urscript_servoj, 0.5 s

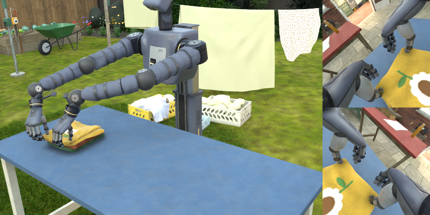R joints 76 11 -73 19 95 -62 -31, 726 -173 75, -24 6 -97, 82 55 -16, 34, tips 15 22 124, 21 71 125, 4 72 125, -13 72 121, -27 74 109. L joints 79 0 -94 43 73 -53 43, 689 -43 74, -18 -10 -98, -97 16 17, 34, tips 15 -22 124, 21 -71 125, 4 -71 125, -12 -72 121, -27 -74 109. Torso joints 708. Base. Camera 1391 1362 785, -64 -68 -35, -72 70 -4
servoj([1.3194, 0.1985, -1.2704, 0.3255, 1.6604, -1.0753, -0.5394]) # right
rq_move(164) # right
set_thumb([0.015, 0.022, 0.124]) # right
set_index([0.021, 0.071, 0.125]) # right
set_middle([0.004, 0.072, 0.125]) # right
set_ring([-0.013, 0.072, 0.121]) # right
set_little([-0.027, 0.074, 0.109]) # right
servoj([1.3743, 0.0019, -1.6487, 0.7567, 1.2687, -0.9241, 0.7527]) # left
rq_move(165) # left
set_thumb([0.015, -0.022, 0.124]) # left
set_index([0.021, -0.071, 0.125]) # left
set_middle([0.004, -0.071, 0.125]) # left
set_ring([-0.012, -0.072, 0.121]) # left
set_little([-0.027, -0.074, 0.109]) # left
set_torso([0.708])
set_base([0.000, 0.000, 0.0000])

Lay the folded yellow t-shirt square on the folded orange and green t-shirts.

servoj([1.3149, 0.2138, -1.2783, 0.3555, 1.6513, -1.0897, -0.5138]) # right
rq_move(60) # right
set_thumb([0.015, 0.002, 0.124]) # right
set_index([0.021, 0.091, 0.125]) # right
set_middle([0.004, 0.092, 0.125]) # right
set_ring([-0.013, 0.091, 0.122]) # right
set_little([-0.027, 0.093, 0.108]) # right
servoj([1.3686, 0.0083, -1.6333, 0.7570, 1.2915, -0.9385, 0.7338]) # left
rq_move(60) # left
set_thumb([0.015, -0.002, 0.124]) # left
set_index([0.021, -0.091, 0.125]) # left
set_middle([0.004, -0.092, 0.125]) # left
set_ring([-0.012, -0.091, 0.122]) # left
set_little([-0.027, -0.090, 0.109]) # left
set_base([0.000, 0.000, -0.0001])
